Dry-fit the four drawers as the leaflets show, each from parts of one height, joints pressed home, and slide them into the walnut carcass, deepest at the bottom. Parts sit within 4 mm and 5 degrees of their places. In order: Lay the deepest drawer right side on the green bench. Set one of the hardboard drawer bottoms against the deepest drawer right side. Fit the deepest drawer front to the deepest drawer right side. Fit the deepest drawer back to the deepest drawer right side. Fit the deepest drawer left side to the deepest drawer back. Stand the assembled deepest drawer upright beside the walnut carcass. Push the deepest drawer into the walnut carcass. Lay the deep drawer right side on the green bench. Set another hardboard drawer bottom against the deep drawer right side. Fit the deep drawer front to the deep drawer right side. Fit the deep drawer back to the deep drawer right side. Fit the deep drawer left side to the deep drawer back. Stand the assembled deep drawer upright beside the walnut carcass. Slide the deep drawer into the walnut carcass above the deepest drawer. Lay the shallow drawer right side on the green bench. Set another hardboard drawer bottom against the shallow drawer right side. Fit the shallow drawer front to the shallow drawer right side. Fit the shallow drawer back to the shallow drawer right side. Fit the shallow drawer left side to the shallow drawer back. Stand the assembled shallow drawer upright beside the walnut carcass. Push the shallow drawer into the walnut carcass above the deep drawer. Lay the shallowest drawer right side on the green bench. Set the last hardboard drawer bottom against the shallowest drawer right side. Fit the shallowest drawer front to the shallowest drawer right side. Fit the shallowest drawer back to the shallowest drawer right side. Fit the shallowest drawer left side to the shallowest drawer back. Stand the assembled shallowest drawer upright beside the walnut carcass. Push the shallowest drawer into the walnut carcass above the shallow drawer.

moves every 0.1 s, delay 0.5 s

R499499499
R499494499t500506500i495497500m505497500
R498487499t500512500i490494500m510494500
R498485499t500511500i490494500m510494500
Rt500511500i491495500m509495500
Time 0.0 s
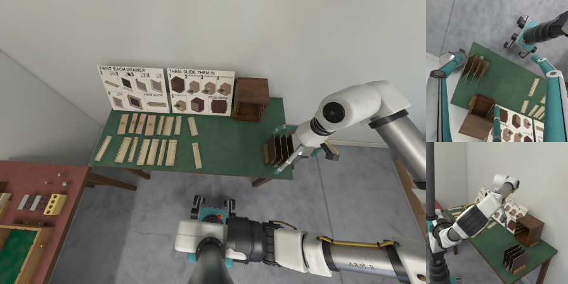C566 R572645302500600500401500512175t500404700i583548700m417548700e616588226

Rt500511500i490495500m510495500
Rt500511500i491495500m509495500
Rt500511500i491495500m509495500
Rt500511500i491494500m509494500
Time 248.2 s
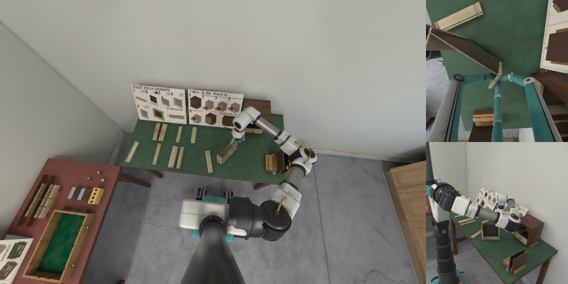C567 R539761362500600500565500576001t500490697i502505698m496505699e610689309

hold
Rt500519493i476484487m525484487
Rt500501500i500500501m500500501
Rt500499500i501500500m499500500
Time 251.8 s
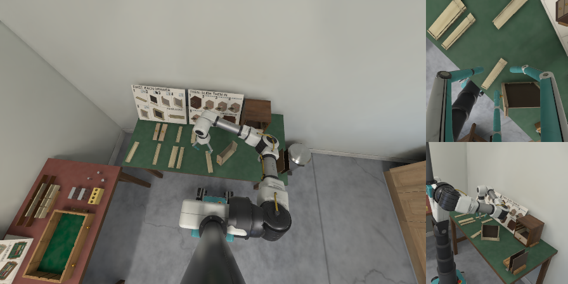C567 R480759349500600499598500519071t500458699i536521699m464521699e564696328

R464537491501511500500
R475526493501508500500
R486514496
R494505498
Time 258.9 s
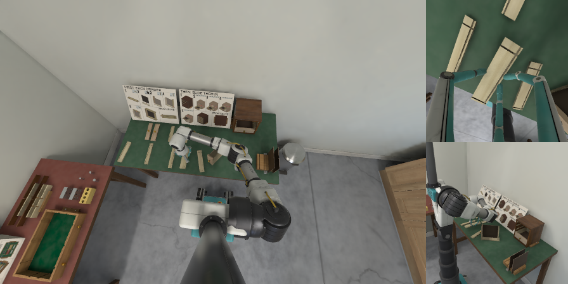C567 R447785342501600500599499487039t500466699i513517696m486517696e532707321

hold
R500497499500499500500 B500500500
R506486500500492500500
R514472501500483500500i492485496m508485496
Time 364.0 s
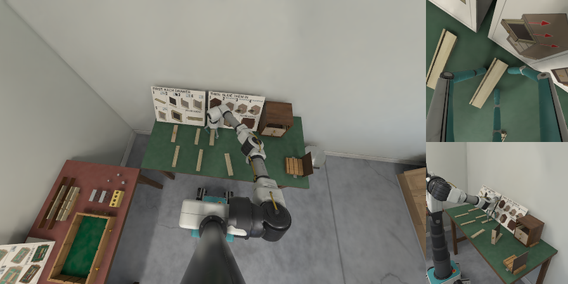C567 R501795397500600500600500493060t500464699i531518699m468519699e552698328

Rt500505500
Rt500499500i501500500m504497500
Rm504497500
hold
Rm504497500
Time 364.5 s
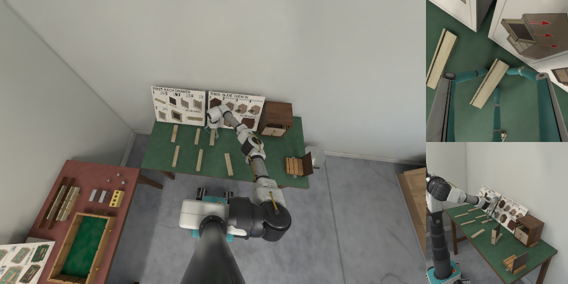C567 R501795397500600500600500493053t500469699i528517699m470517699e552698328

Rm504497500
Rt500506499i493496499m507496499
Rt500517496i481489495m519489494
Rt500526492i471482490m529482489
R500499499t500528491i476482490m524481489
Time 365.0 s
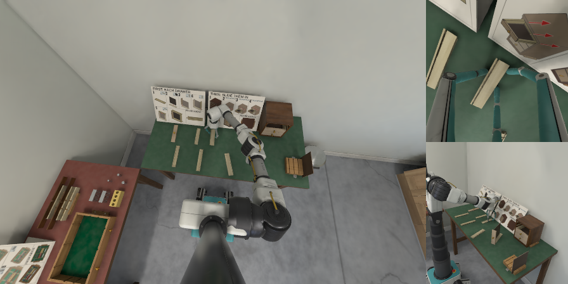C567 R501795397500600500600500493051t500468700i528517699m473516699e552698328

R500494499t500530491i480482491m521481490
R500486499i486482493m514481492
R499477499i488481493m512480493
R499470499i490481493m510480493
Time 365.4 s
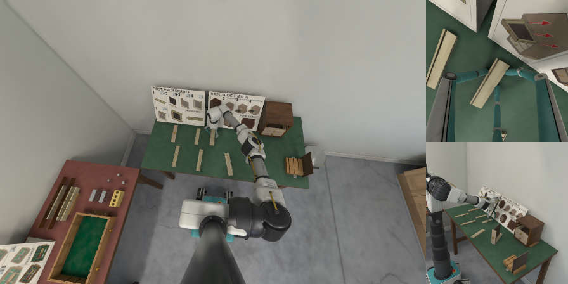C567 R501795397500600500600500493036t500470699i517514697m484514697e552699328

R499473499
R499483499i491480493m510479493
R499492499
hold
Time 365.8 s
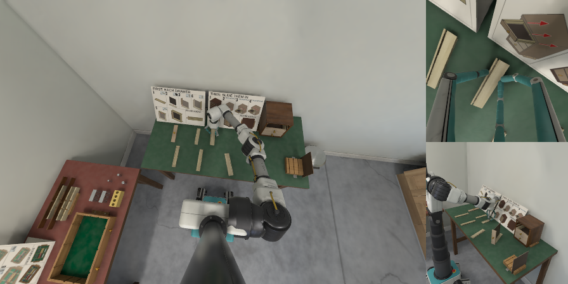C567 R501792397500600500600500493026t500471699i505514695m496514694e554697328

Ri491479493m509478493
hold
Ri492478493m508477492 B500499500
B500491500
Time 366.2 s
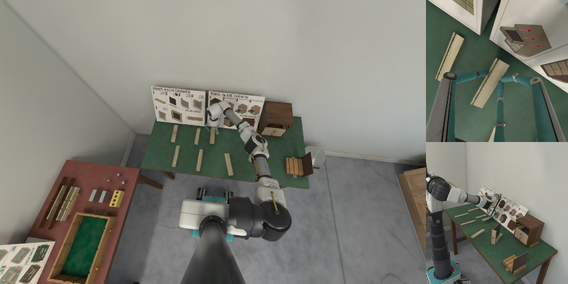C567 R501785397500600500600500493025t500471699i505513695m496513695e557695329

B500477500
Ri493478494m507477493 B500461500
B500450500
B501444499
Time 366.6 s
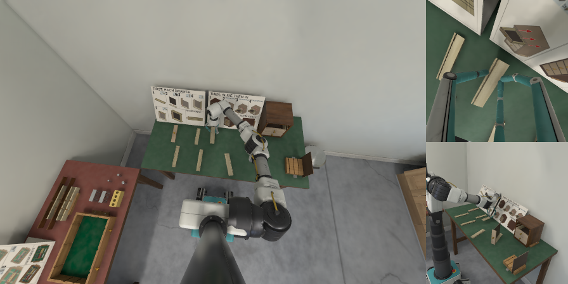C567 R501785397500600500600500493025t500471699i506513695m496513695e557695329

Ri494478494m506476493 B501445499
B500453500
B500466500
Ri495478494m505476494 B500482500
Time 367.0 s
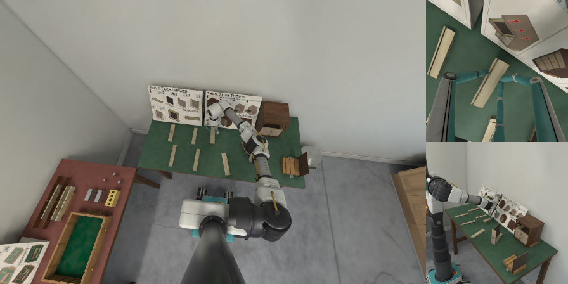C567 R506785397501600500600499493025t500471699i506513695m496513695e564695328

hold
hold
hold
Ri496478495m503476494
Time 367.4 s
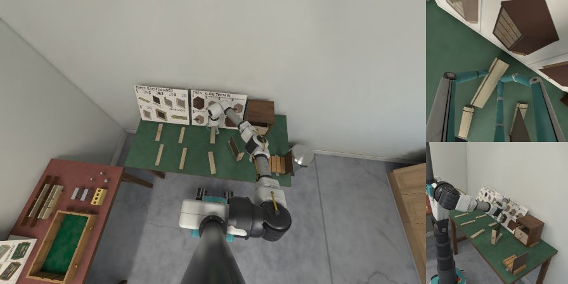C567 R498785398499600500600501493025t500470699i505513695m496513695e552695329

hold
hold
Ri498477495m503476494
hold
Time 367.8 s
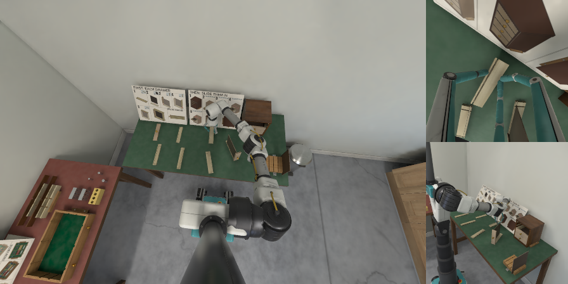C567 R498785398500600500600500493025t500470699i506512695m496512695e554695329

hold
Rm501476494
hold
Ri499477495
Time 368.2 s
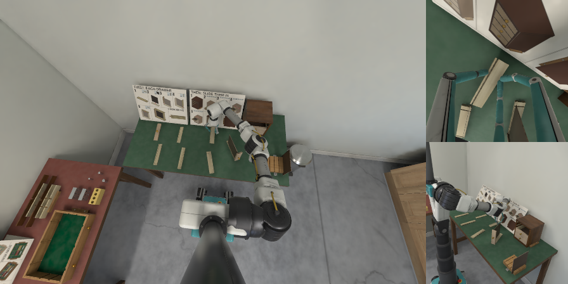C567 R501785397500600500600500493025t500470699i505512695m496512695e557695329

hold
R500491498503497501500t500534489i498476494m503474493
R501477497507491503500
R504462495512486506500i498475494
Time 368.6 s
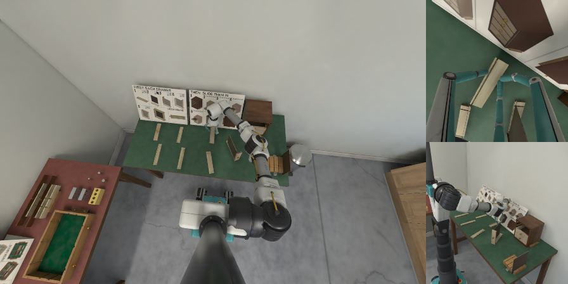C567 R501785397500600500600500493024t500469699i505511695m495511695e556695329

R506449492517482509500
R508442490520480511500t500535489m502474493
R509438488521479513500
R510437487523480514500
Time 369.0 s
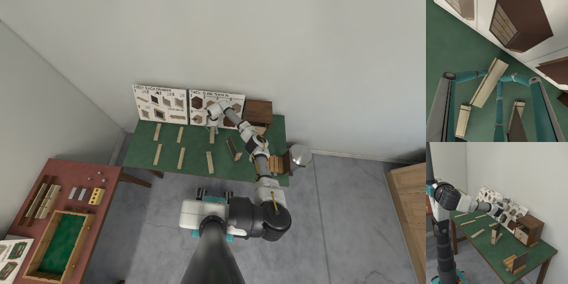C567 R501782397499600503600501496024t500469699i505511695m496511695e561695328

R512438486524481516500
R515442485526484518500
R517446483528486518500
R519454481530489518500
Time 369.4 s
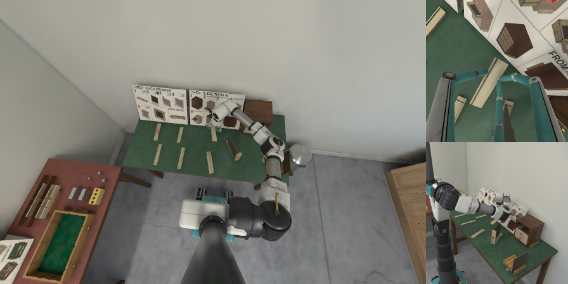C567 R503764397484596523597511519024t500469699i505511695m496511695e584693324

R520462480531492518500
R521473478532496517500
R522482477533501516500e538523425
R520491476531505514500e525530427
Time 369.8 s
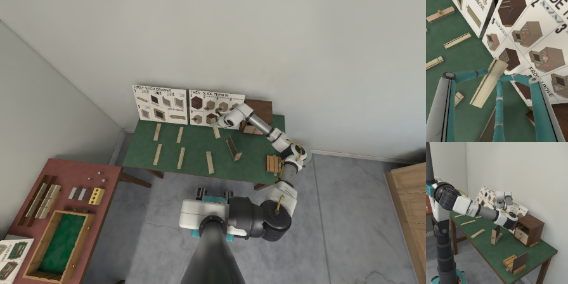C567 R506743394460580545588520543024t500469699i505511695m496511695e607692310

R517498477527508511500e510540431
R514502480523510509500
R510503483520511507500e477562431
R510504485517512504500e460571426
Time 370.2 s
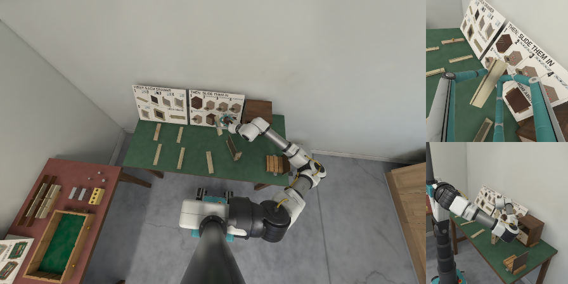C567 R512731389445550567582518555024t500469699i505511695m496511695e623697288

R511505487514513502500e445573424
R513506488513514500500e436565425
R513510489512514499500e434553432
R512516489511513498500e439540441
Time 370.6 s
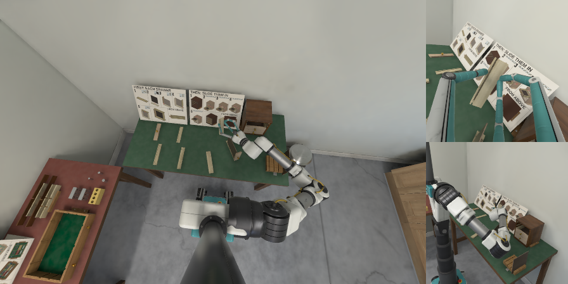C566 R517729384447522582585512551024t500469699i505511695m496511695e623712266

R508517491508510497500e451526455
R504512494505506498500e470514473
hold
hold
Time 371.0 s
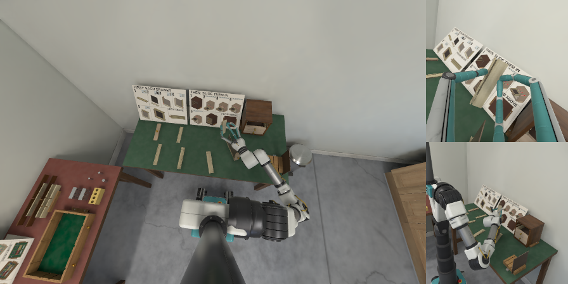C566 R522729380459507591591506540024t500469699i505511695m496511695e604735243

hold
hold
R504499501500501500500
R510499503501502500500
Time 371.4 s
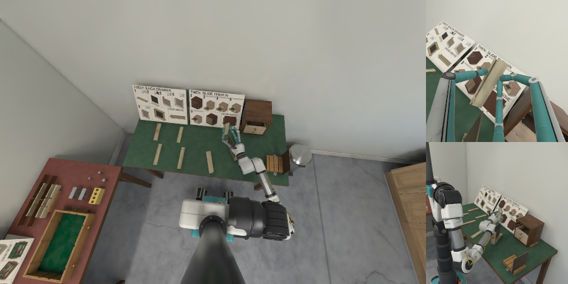C566 R526734379467502595595501533024t500469699i505511695m496511695e592741232

R514500504
R515500505501503500500e502498498
R514500505e501499498
R512500504500502500500e499500497
R509499502e501500498
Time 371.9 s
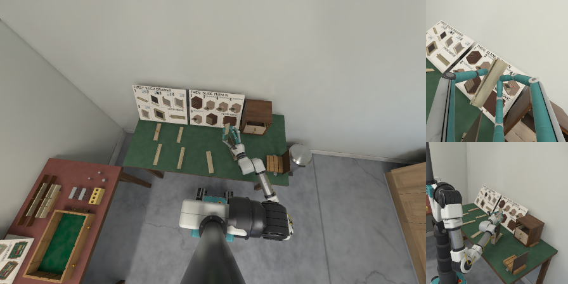C566 R527734379469501595595501531024t500469699i505511695m496511695e592742231

R504499501500501500500e502499499
hold
hold
hold
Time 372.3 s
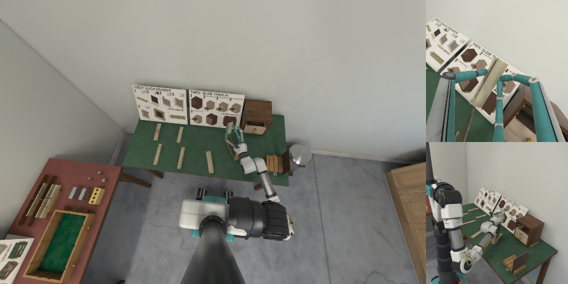C566 R532734381471500596596501529024t500469699i505511695m496511695e592741231

R499499499
R499499498
R500500495
R500502493500500499500
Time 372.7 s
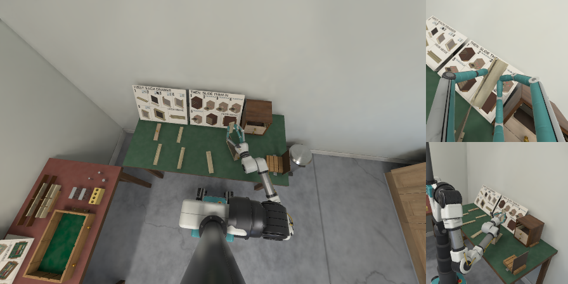C566 R534734382472501596596501528024t500469699i505511695m496511695e592741231

R500504493e501499492
R500505494e500499492
R500507495e500499493
R501509495e502498494
R500512496
R500515496
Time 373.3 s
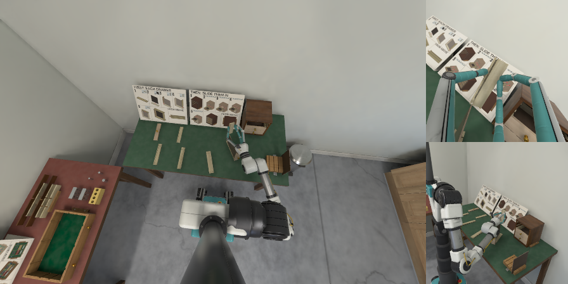C566 R534735380472501596596501528024t500469699i505511695m496511695e592741229

R499518497
R499519497
R499519498500500500500
R500515498
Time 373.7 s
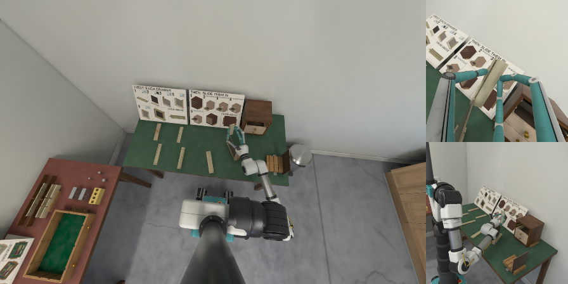C566 R534738379472501596596501528024t500469699i505511695m495511695e591741227

hold
hold
hold
hold
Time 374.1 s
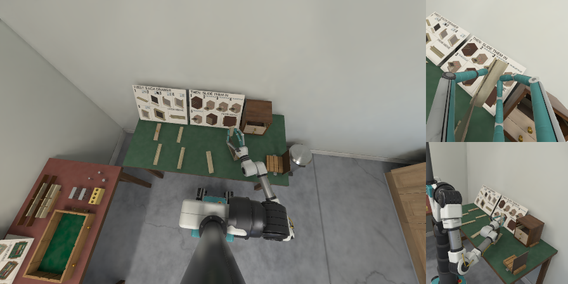C566 R535744378472501596596500528024t500469699i506511695m496511695e592741227

Rt500527493i495487496m505486496
Rt500509498i499494499m501494499
Rt500499500i501500500m499500500
Rt500498500
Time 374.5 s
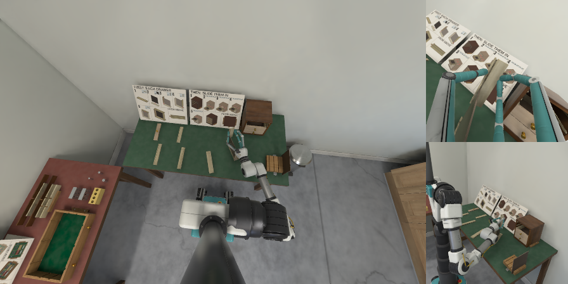C566 R535747378472500596596501528024t500469699i505511695m496511695e592741227

Rt500498500i502501500m498501500
Rt500498500i502501500m498501500
Rt500495500i508503501m492503501
Rt500493501i518506503m481506503
Rt500495500i518505503m481505503
Rt500499500i513503502m486503502
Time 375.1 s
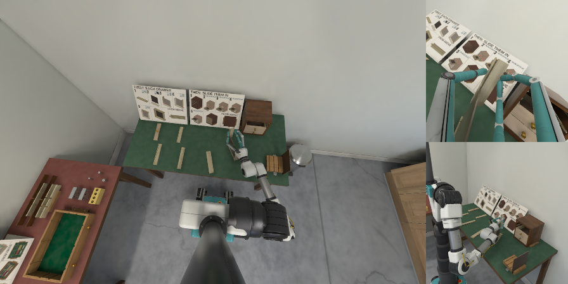C566 R535747378472501596596501528028t500466699i507512695m494512695e592741227

Rt500502500i506501501
Rt500503500i503500501m497500501
R499498498t500504500
R501494493499499498500i501500500m499500500
R503489487498498494500t500502500
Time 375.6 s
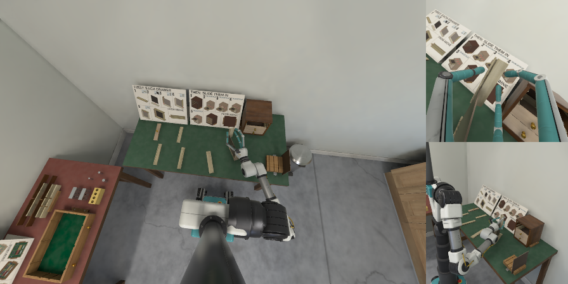C566 R535747378472501596596501528056t500459699i526517698m474517699e592741227

R503485489495494485500e524486497
R501483494492489475500e535482511
R499482502490484467500e548474532
R497483505490481462500
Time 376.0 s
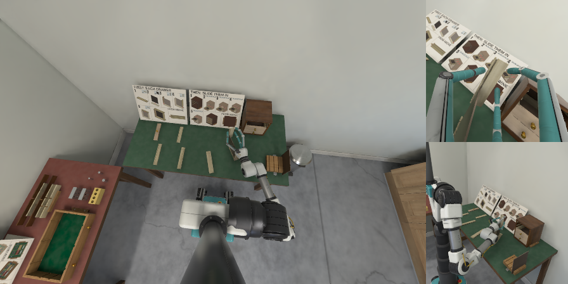C566 R535747378472501596596501528058t500463699i530518700m470518700e593740226

R496484506490479459500
R496484506490479458500
R496483507489478458500e541454575
R496483507488478459500e526459578
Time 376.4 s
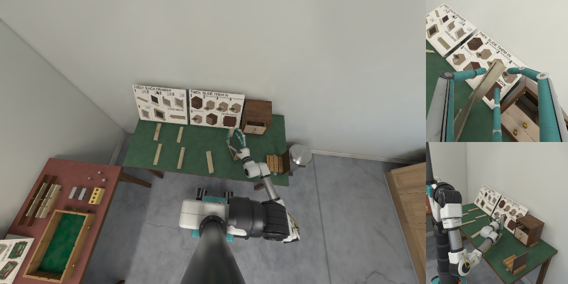C566 R536743375466513593592485536058t500464699i530518699m470518699e602735229

R495483507487477461500e511462581
R494484508485476462500e499466583
R493483508483476464500e487467585
R492483508480476466500e478464586
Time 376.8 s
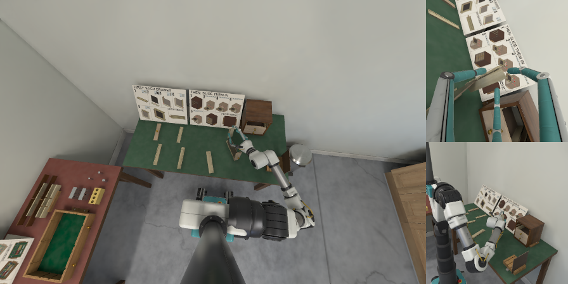C566 R533740376458541581565452559058t500464699i530518699m470518699e618722251

R491483509478478469500e471459585
R491484509475480472500e465455581
R491486509473482475500e462446576
R492487508471485477500e461439568
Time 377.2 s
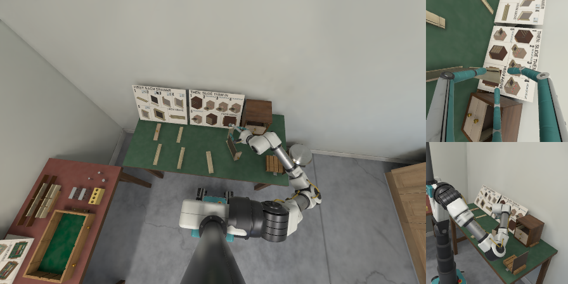C566 R532737378464570562522442578058t500464699i530518699m470518699e619711279

R494489507474490482500e464442555
R496491506478494487500e469453540
R498494503486497492500e481472522
hold
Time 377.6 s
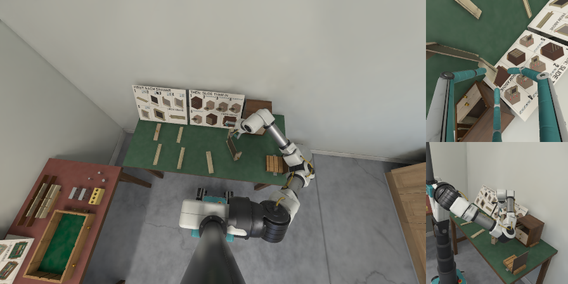C567 R531734379481592533482463591058t500464699i530518699m470518699e608697306

hold
hold
hold
hold
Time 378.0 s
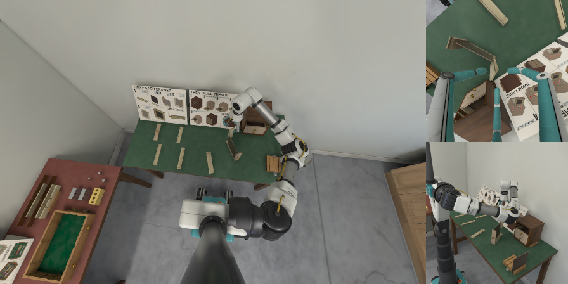C567 R531732379498600503466496594058t500464699i530518699m470518699e597680322

hold
Rt500503500i498498500m502499500
Rt500508500i493496500m507496500
Rt500512500i490494500m510494500e503494500
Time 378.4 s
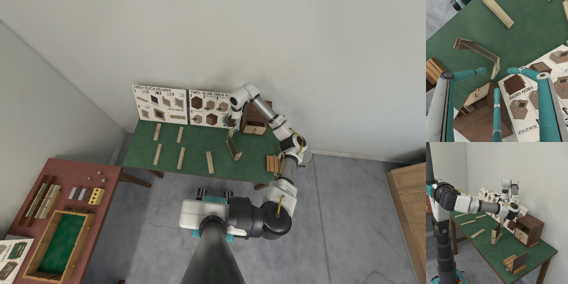C567 R531731379500600500466500594058t500464699i530518699m470518699e597679322

Rt500511500i490494500m510494500
Rt500506498i492495498m508495498
Rt500501500i499500500m500499500
Rt500503499i497498499m503498499
Rt500513497i485491495m515492495
Rt500500501i499499500m501500500
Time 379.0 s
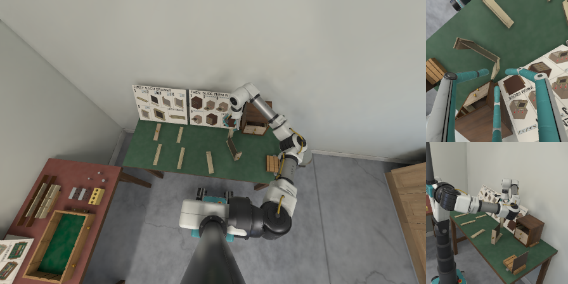C567 R531731379500600500465500594038t500475699i522513699m478513699e597677323

Rt500506499i492495498m508495498
Rt500493503i509505504m491505504
Rt500495501
Re503495499
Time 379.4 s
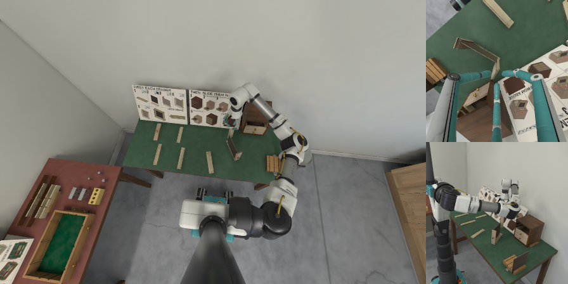C567 R531731379500600500466500594025t500481698i516509698m484509698e597677323

R498504499e504494499
R497509499501500500500e504494499
R497513499e505496498
R498513500e504498498
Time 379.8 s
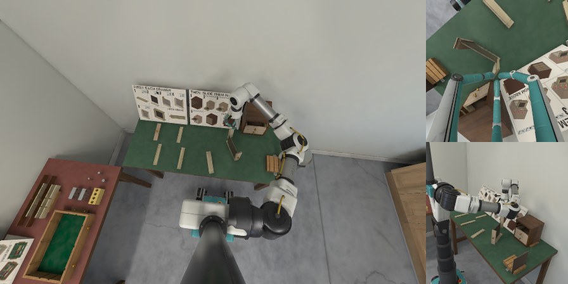C567 R531731379500600500466500594019t500483699i513507698m487508698e597677323

R499513500e503501498
R499513499
hold
hold
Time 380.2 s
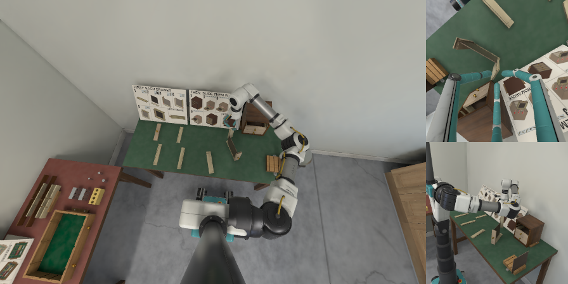C567 R531733379500600500465500594028t500479699i517510700m482510700e598675323

hold
hold
Rt500504501i495497500m505497500
hold
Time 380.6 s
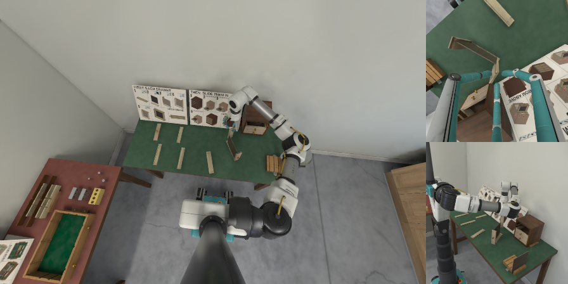C567 R531738379500600500466500594028t500479699i517510700m482510700e598676322

Rt500505500i495497500m505497500
Rt500507500i495497500m505497500
Ri495497500m505497500
Rt500500499i495497500m505497500
Ri499500499m505497499
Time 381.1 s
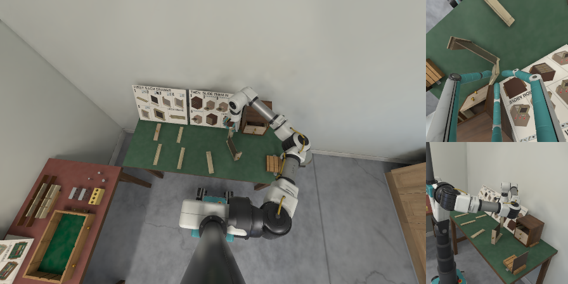C567 R531739379500600500466500594022t500482700i515508700m485509700e598676322

Rm505496499
Rt500510497i490494496m507495496
Rt500519494i481488492m515490492
Rt500524491i475485487m522486488
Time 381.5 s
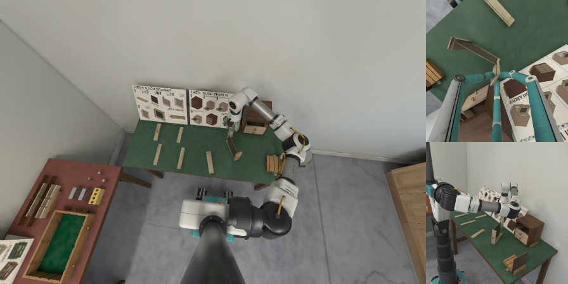C567 R531739379500600500466500594010t500487701i509506700m491506700e598676322

Rt500521492i477485488m523486488
R498503500
R498510500499500500500
R498518501
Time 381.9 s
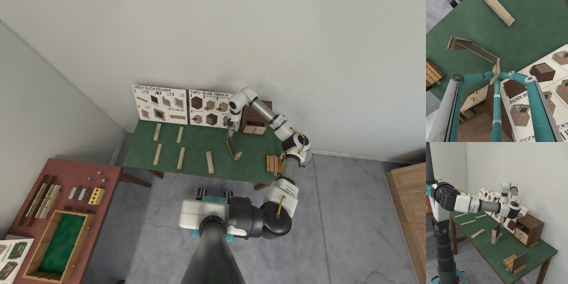C567 R531739379500600500466500594004t500487699i505504698m495504699e598676322

R498525501498500499500
R499528501499499499500
R498529499
R498527499500499500500
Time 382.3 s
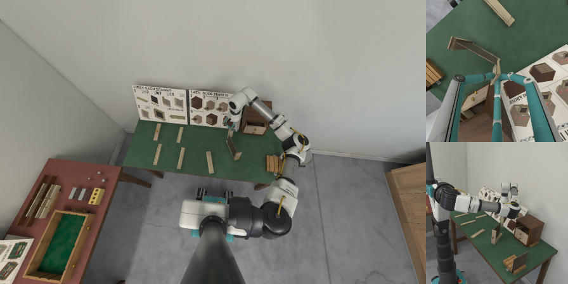C567 R531739380500600500465500594002t500489698i503504698m496504699e598676322

R498525499500499500500
R499520499
hold
R499504499
